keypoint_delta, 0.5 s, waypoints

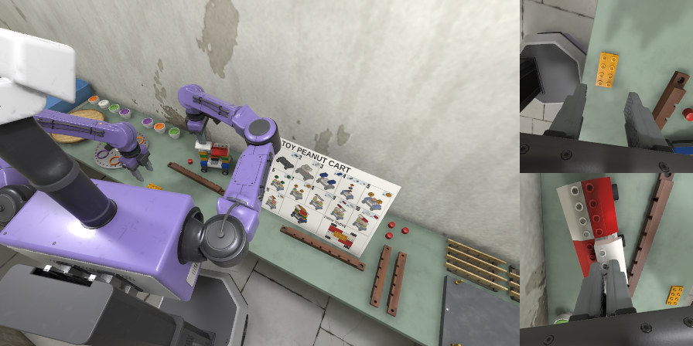R -234 719 723, 0 100 1, -16 0 -99, 9. L -461 782 601, 0 100 0, 41 0 91, 46. Base. Camera 896, 0 79 61, 100 0 0

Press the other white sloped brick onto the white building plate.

R500522503500501489503501507 L498573501500500499500500499 B500500500
